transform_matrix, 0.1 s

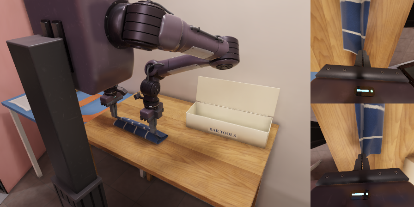R 260 -66 83, 0 0 -100, 100 3 0, 2. L 253 188 84, 0 0 -100, -100 -3 0, 2. Base. Camera -359 -604 659, 68 56 -48, 62 -78 -5
right matrix: -0.026 1.000 0.002 0.260 1.000 0.026 0.004 -0.066 0.004 0.002 -1.000 0.083; gripper: 0.002
left matrix: 0.034 -0.999 0.001 0.253 -0.999 -0.034 0.004 0.188 -0.004 -0.001 -1.000 0.084; gripper: 0.002
base: 0.000 0.000 0.000

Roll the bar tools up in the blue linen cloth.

right matrix: -0.027 1.000 0.001 0.245 1.000 0.027 0.004 -0.066 0.004 0.001 -1.000 0.061; gripper: 0.000
left matrix: 0.034 -0.999 0.000 0.239 -0.999 -0.034 0.002 0.187 -0.002 0.000 -1.000 0.062; gripper: 0.000
